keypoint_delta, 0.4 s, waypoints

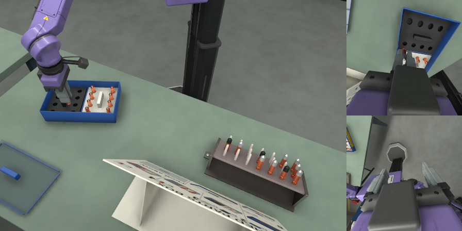R -327 146 1238, 0 100 0, -26 0 97, 94. L -329 628 556, 0 100 0, -1 0 100, 13. Base. Camera 1587, 3 79 61, 100 -4 0

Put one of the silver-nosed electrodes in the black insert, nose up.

L499517501501500488501499514 B500500500
